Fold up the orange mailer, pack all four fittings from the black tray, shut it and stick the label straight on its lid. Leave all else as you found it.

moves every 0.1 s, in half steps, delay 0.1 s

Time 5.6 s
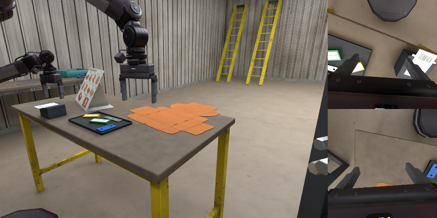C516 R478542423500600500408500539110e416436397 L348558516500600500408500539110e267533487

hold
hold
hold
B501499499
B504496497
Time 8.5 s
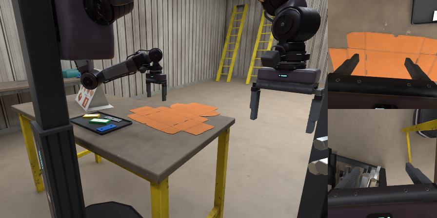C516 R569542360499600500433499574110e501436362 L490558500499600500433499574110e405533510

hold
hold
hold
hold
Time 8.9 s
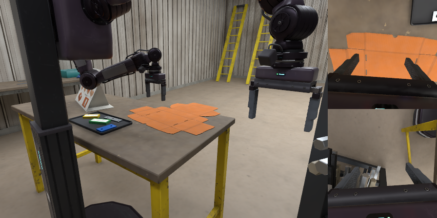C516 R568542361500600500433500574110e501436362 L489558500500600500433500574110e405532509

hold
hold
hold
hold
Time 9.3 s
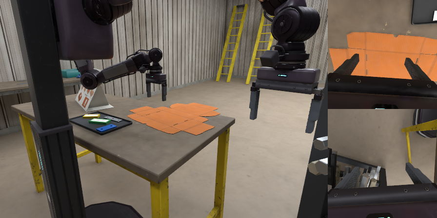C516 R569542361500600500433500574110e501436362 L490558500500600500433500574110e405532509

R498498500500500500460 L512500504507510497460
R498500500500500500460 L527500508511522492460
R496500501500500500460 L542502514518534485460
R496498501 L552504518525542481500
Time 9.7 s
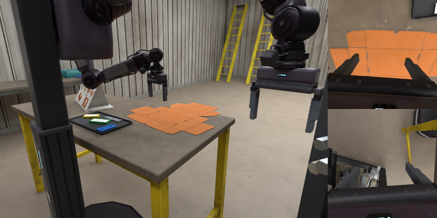C516 R569542360500600500433500574110e502436363 L493558501503600505439498579110e406532511

L560502519527548480460
R496496499500500500460 L562502519527552480466
R496498499500500500473 L560504515529554482500
L561504511531556484500
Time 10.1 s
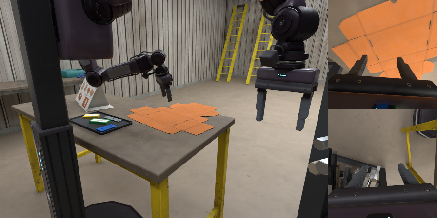C516 R569542361499600500433500574070e502436363 L506559505521596520470487594070e410530518

L561504509530558486500
L557504508530560486500
L551508508532560491500
L547512507531560493500
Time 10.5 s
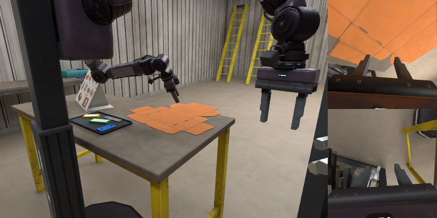C516 R569542361499600500433500574056e502436363 L518561507538588528504468595056e414526526

L544514506531562494500
L537518508531562498500
L531524511532562503500
L522528515530562504500
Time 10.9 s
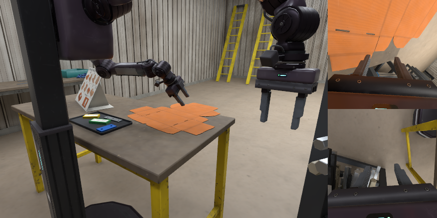C516 R569542361499600500433500574056e502436362 L530565509556579526547444569056e418520535

L513532522529562506500
L506534529529562510500
L496536540528560514500
L488538551528560516500
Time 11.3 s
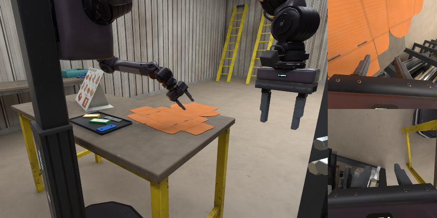C516 R569542361499600500433500574056e501436362 L534572514561578516573437525056e420514543

L477540563525560520500
L467536576523558524500
L454530590522554528500
L445522601520550529500
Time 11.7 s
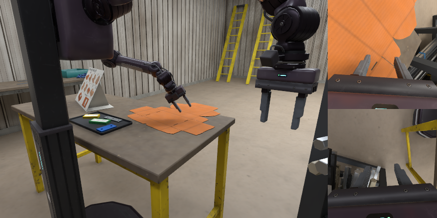C516 R569542361499600500433500574056e501436362 L529581527553584506583449477056e421506551

L438510606514544528500
L436500608510538530500
L434488604506532529500
L433480599504526527500
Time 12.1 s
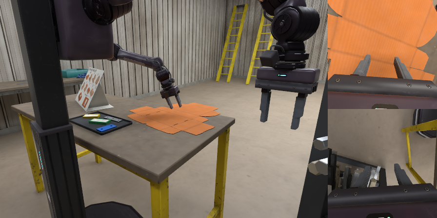C516 R569542361499600500433500574056e501436362 L516584550534594500578472444056e421497559

L434472593501522522500
L435464585499516520500
L438458580497512520500
L443460570495510518500
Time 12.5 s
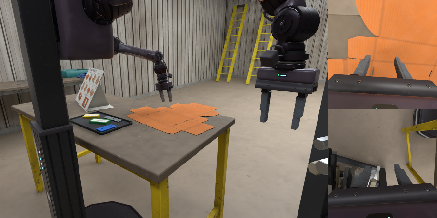C516 R569542361499600500433500574056e502436362 L502578571517598497571485431056e420488565

L456466554498508514500
L468476538499506510500
L483488520
L491496505
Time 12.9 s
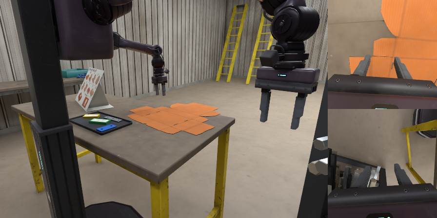C516 R569542361499600500433500574056e502436363 L493571583506600493568491427056e421482567

hold
hold
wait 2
R496496499 L496498499
R494496501 L494498499
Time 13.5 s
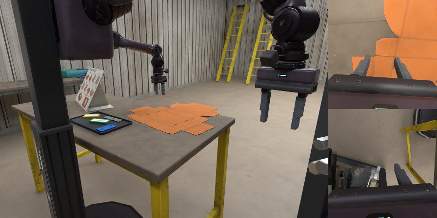C516 R569542361499600500433500574056e502436363 L492571584506600493568491427056e421481567

R494496501
hold
hold
R496498499
R496500501
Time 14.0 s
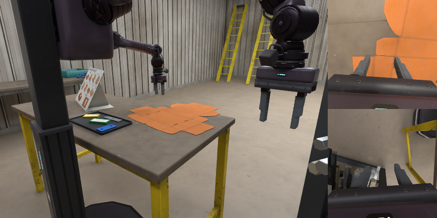C516 R568542361499600500433500574056e501436362 L492571584506600493568491427056e420481567

R495504505502498500500
R494514513504492501500
R490526525508486503500e512528498
R488540539512480504500e515538496
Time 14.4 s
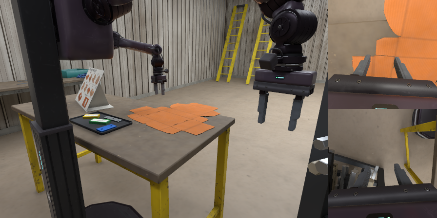C516 R568544363499600502430497571056e502437362 L492571584506600493568491427056e420481567

R489550549516472504500e518544499
R487558563518466505500e526554504
R484566581521460505500e527560506
R482568596524454504500e531566511
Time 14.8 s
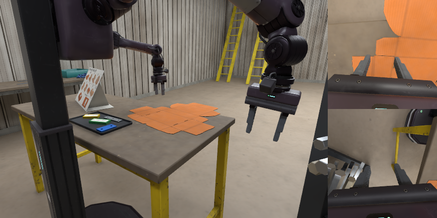C516 R565556375493599513416487552056e505445362 L492571584506600493568491427056e420481567

R479568612526448502500e535566523
R479566630530440500500e544570531
R475564642533436499500e541578540
R477552654533432493500e543570549
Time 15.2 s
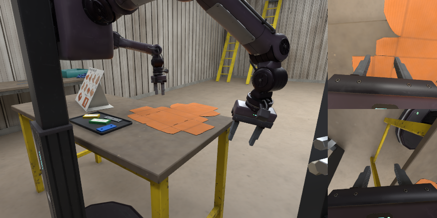C516 R561572401481594529403478509056e512459366 L492571584506600493568491427056e420481567

R474542664536426489500e549562564
R472530674539422485500e551556576
R468520673537420483500e548552586
R467510669535418479500e543542593
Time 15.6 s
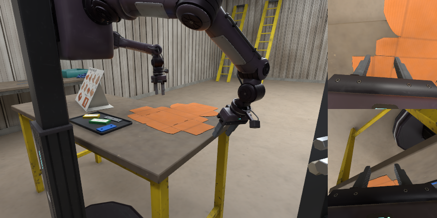C516 R555581437468586540414491450056e522473379 L492571584506600493568491427056e420481567

R468502659532420476500e543528603
R471500643526424476500e537516608
R477498628518428472500e530508610
R483496615515432470500e526500611
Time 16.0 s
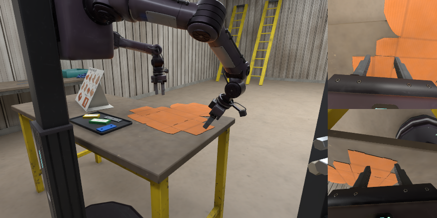C516 R549582471459584536458518411056e530479400 L492571584506600493568491427056e420481567

R489492603511434469500
R497488589505438468500
R505486578501444468500
R512482570499450467500
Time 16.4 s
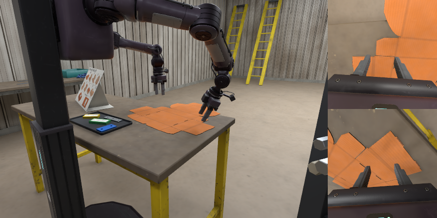C516 R548581493465591523510528405056e534477422 L492571584506600493568491427056e420481567

R515478563498452469500
R518476555498456471500
R519474549496462473500
R516472543496468475500
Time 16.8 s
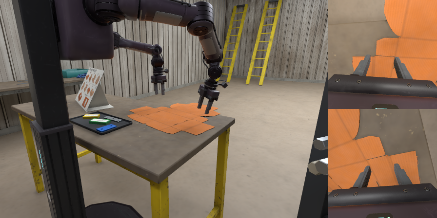C516 R552576507480597511548520415056e533472439 L492571584506600493568491427056e420481567

R513474534497474479500
R512478526498480484500
R508484517500486488500
R504488511499492494500
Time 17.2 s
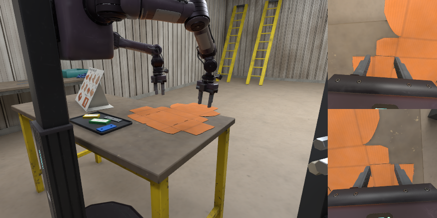C516 R555571514492599507566510425056e530467449 L492571584506600493568491427056e420481567

R500496502498496498500
hold
hold
hold
hold
